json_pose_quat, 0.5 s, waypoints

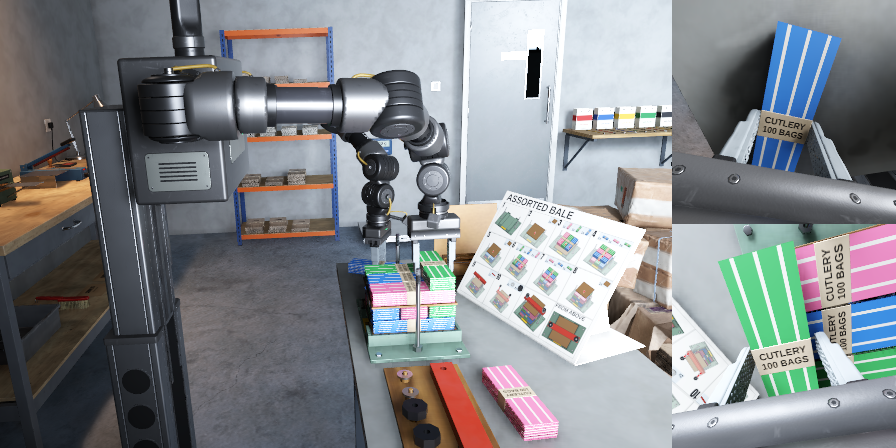R 560 -25 146, 1 -1 -100, -100 -2 -1, 67. L 474 336 32, 0 0 -100, -41 -91 0, 52. Base. Camera 308 -1192 583, 3 96 -27, 100 -4 -3
{"right": {"position": [0.560, -0.025, 0.146], "rotation": [0.000, -0.714, 0.700, -0.006], "gripper": 0.067}, "left": {"position": [0.474, 0.336, 0.032], "rotation": [0.000, 0.978, -0.210, 0.001], "gripper": 0.052}, "base": [0.000, 0.000, 0.000]}

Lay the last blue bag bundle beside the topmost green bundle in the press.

{"right": {"position": [0.565, -0.047, 0.186], "rotation": [-0.001, -0.714, 0.700, -0.001]}, "left": {"position": [0.474, 0.336, 0.047], "rotation": [0.000, 0.979, -0.204, 0.000], "gripper": 0.044}}
